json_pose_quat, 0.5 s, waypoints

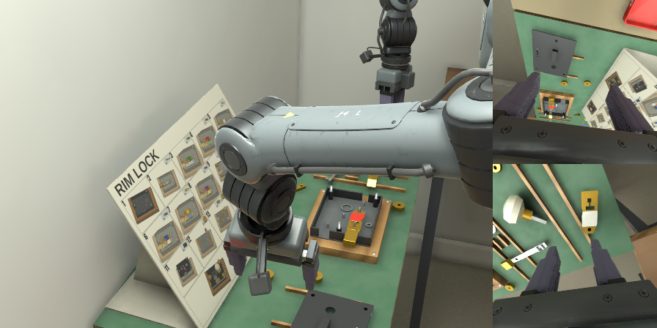R 250 -397 86, -3 14 -99, -34 -93 -12, 45. L 321 378 207, 1 -38 -92, 100 1 1, 94. Base. Camera 124 1078 826, 27 -81 -52, -95 -31 -2
{"right": {"position": [0.250, -0.397, 0.086], "rotation": [0.065, -0.982, 0.173, 0.025], "gripper": 0.045}, "left": {"position": [0.321, 0.378, 0.207], "rotation": [0.141, 0.693, 0.695, -0.133], "gripper": 0.094}, "base": [0.000, 0.000, 0.000]}

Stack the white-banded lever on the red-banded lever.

{"right": {"position": [0.249, -0.424, 0.062], "rotation": [0.068, -0.968, 0.238, 0.030]}}
